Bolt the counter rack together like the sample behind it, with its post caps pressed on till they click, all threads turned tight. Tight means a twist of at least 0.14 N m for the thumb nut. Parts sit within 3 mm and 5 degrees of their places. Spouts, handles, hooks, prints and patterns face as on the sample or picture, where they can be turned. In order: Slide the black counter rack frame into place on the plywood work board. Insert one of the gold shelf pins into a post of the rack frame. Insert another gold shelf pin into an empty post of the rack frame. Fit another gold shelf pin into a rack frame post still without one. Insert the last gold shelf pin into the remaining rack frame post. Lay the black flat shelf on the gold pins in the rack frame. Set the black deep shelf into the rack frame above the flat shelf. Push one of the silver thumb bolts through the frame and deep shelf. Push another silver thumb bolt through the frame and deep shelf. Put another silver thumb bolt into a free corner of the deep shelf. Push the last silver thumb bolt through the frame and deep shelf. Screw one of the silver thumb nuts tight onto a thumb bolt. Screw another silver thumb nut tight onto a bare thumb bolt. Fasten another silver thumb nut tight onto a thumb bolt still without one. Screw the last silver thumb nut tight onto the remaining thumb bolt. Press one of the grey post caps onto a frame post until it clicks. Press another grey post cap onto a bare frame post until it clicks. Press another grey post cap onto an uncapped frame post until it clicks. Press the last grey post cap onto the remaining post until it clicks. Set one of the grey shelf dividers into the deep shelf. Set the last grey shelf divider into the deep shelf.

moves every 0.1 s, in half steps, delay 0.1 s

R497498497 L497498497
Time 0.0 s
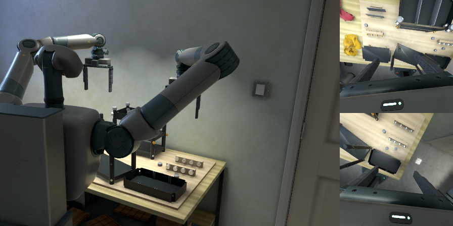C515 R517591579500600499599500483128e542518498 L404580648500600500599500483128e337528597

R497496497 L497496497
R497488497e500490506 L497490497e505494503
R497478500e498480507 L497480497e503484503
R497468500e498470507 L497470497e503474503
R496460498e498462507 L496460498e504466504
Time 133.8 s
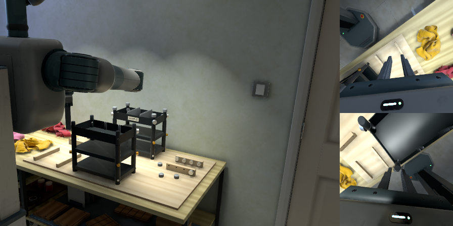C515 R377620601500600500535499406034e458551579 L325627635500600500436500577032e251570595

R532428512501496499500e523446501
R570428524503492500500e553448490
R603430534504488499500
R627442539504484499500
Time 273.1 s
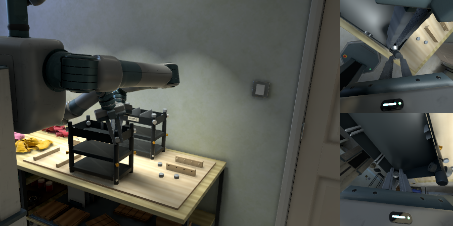C515 R440623581499583444588527538019e498542561 L446624570518598507590480539023e368598599

hold
hold
hold
L496494496497498511500e514482504
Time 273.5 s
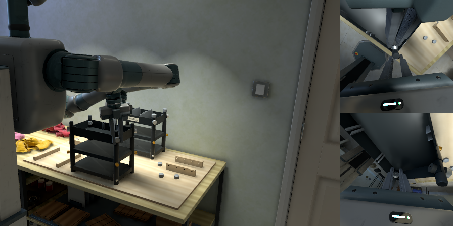C515 R440623581499583444589527538019e498542561 L445624569509600504592491539023e371592602

L496494496495498518500e524470508
L496494496493498517500
hold
hold
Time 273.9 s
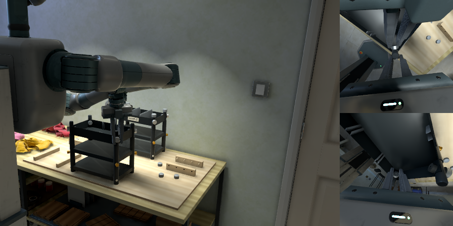C515 R440623581499583444589527538019e498542561 L445624569502600501592498539023e374589603

hold
L500494500507502483510e476490521
L501494501515506463507
L503496506525504438500
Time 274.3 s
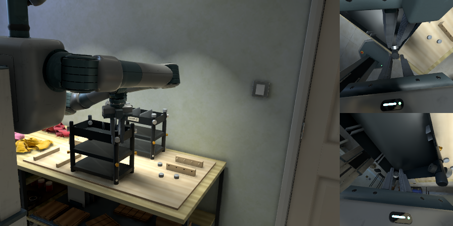C515 R440623581499583444589527538019e498542561 L445624569503600501592497538033e374588604

L505496503530502419500
L506494500530502414500
L504492499530502417500e368566500
L504490499528500421500e366568486
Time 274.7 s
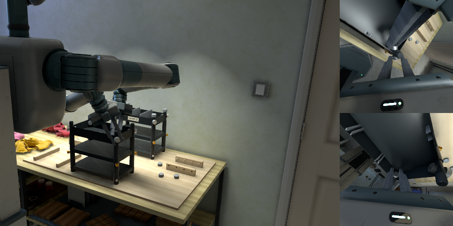C515 R440623581499583445589526538019e498542561 L446624570544588518582452532030e356595608

L504490499527500425500e364570471
L503488500527500425500e362570457
L503488500527500428500e367566448
L501488499527500428500e371570428
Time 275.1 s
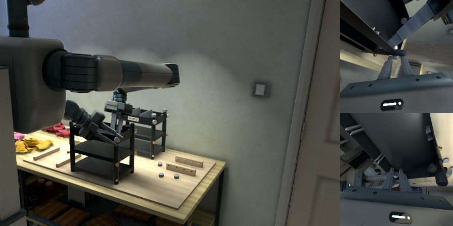C515 R440623581499583445589526538019e498542561 L447623570578555531551416520030e333608603

L501490499525500432500e372580397
L497492497525502438500e381582370
L497494497523502447500e404572366
L496498498517500466500
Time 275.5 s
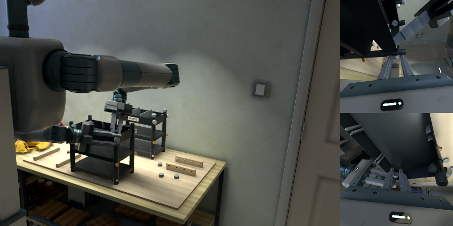C515 R440623581499583444589526538019e498542561 L448621570592514536512401506030e312621586

L499500499508500488470
L500502500495498512500
L500500503487498533500e530484540
L500502503480498550500e554480554
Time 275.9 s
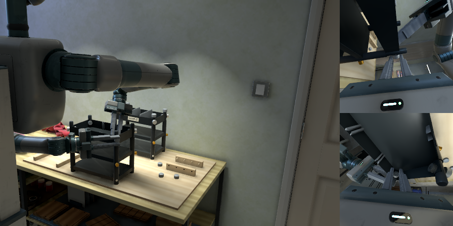C515 R440623581499583445589526538019e498542561 L447621570593500536500400500023e305626574

L501504501478500560500
L500504500477502564500
L499506499476502570500
L496506498473502575500e653440572
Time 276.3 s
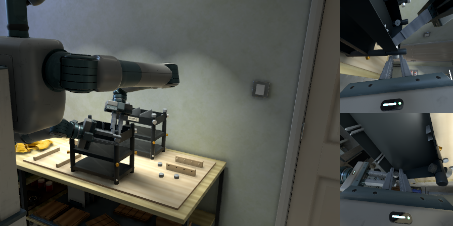C515 R440623581499583445589526538019e498542561 L447622570587535535532406514023e317623585

L495508497473502581500
L493508495473502584500e667416557
L492508497473502586500e662410543
L490506495471504588500e652386549
